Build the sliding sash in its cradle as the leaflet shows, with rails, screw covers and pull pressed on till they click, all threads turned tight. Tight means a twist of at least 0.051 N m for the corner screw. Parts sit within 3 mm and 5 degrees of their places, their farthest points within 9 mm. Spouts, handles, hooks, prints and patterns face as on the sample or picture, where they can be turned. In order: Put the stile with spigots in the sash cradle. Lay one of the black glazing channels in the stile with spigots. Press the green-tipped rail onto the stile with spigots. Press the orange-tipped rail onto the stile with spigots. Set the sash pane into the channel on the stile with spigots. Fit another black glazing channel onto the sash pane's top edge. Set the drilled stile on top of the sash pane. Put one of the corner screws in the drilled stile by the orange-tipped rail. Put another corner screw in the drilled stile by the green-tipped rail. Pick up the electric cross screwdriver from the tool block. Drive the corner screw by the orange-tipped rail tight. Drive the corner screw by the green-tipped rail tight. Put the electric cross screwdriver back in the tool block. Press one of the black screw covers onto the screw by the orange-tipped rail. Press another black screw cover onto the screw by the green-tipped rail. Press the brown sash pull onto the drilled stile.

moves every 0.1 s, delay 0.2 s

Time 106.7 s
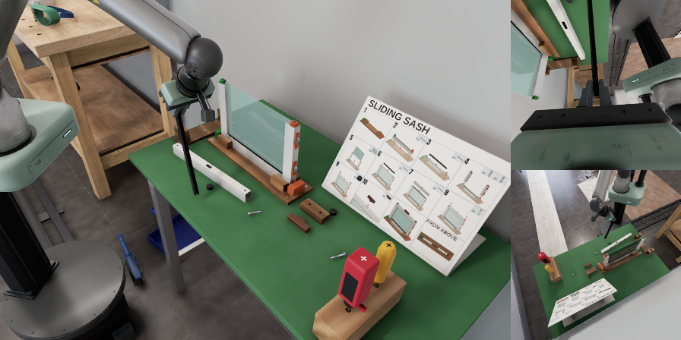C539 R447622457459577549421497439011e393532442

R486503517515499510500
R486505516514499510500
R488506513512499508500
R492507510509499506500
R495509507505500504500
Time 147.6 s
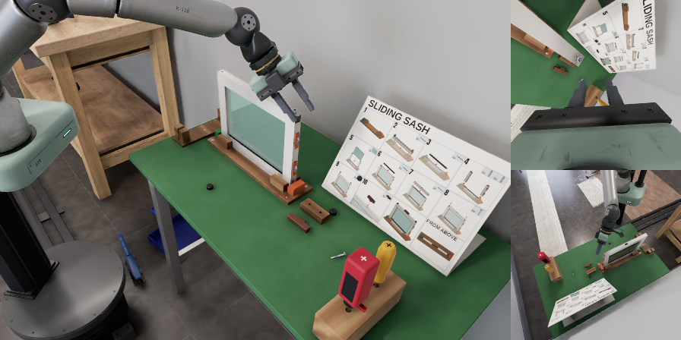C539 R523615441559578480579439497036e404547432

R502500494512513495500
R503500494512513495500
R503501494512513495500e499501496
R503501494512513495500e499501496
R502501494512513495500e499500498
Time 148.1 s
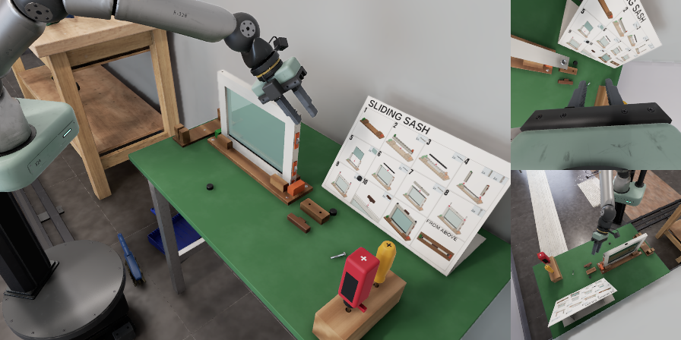C539 R525616437562577483568437463036e403546431

R503501494512512495500
R503502494512512496500
R503502494513513496500
R502501494513513496500
R502501494513512495500
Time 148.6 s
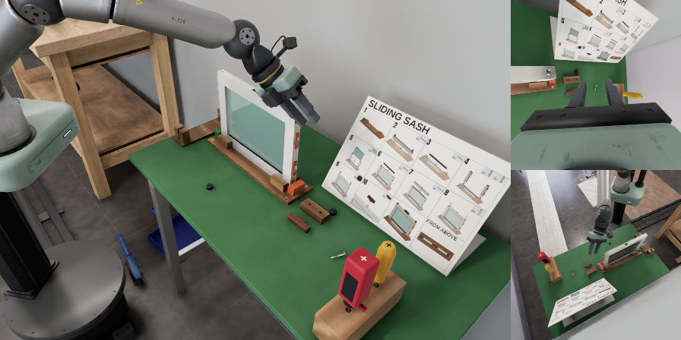C539 R526616434565575485551443436036e403547429

R503501494513512495500
R503501494512513496500
R503501495513513496500
R503501494513512496500
R502502494513512496500
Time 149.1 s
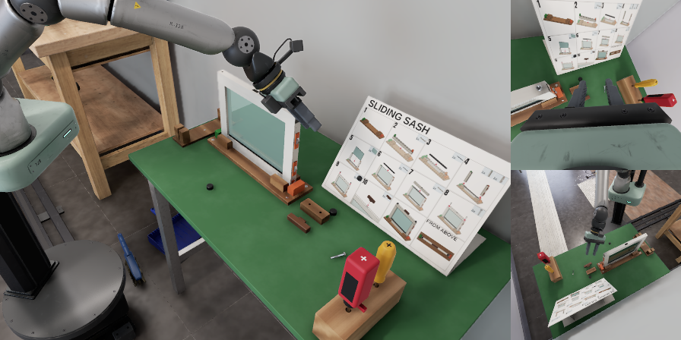C539 R528617431568572487526460412036e403547429

R502502494513512497500
R503501495514512497500
R503502494514512496500
R503502494513512496500
R503502494513512497500
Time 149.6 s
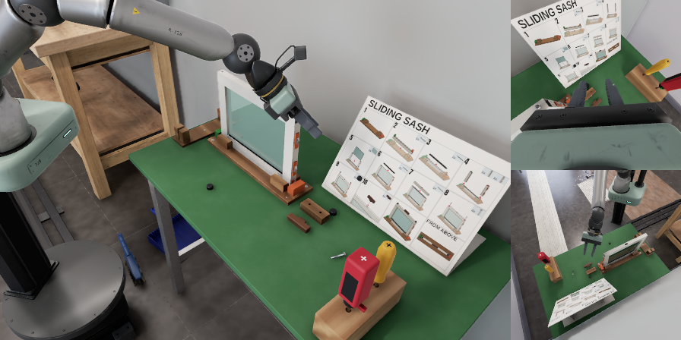C539 R529618428570571489503482402036e403547429

R502501495513511497500
R501501497508507498500
hold
hold
R500500500
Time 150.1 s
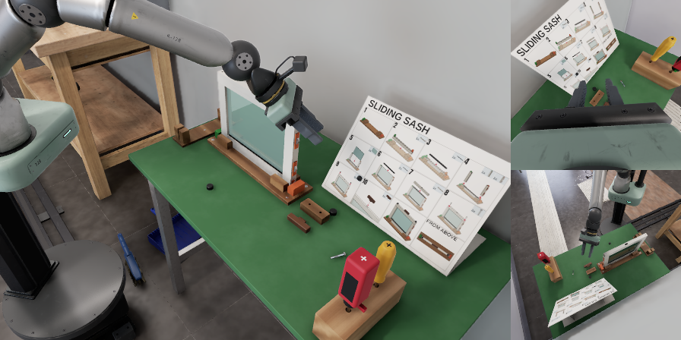C539 R531619425572569491483505402036e403548428

R500500499501500500500
R501501497506505498500
R502502495511510497500
R503502495514511497500
R503502494515511498500
R503502494515511498500
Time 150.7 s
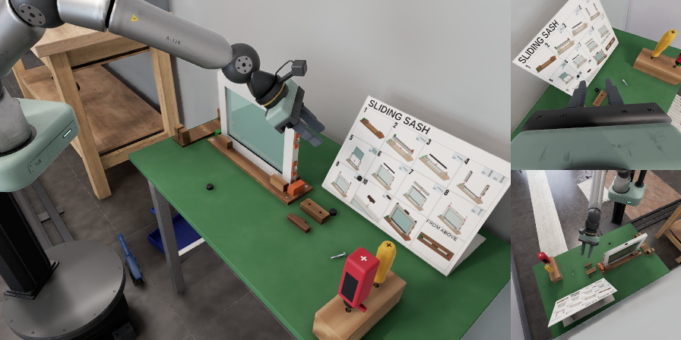C539 R531619424573568492475514404036e403548428

R503502494514512497500
R502502493514512497500
R502502494514511497500e500504494
R503502494514511497500e501505493
R503503495515511498500e501504495
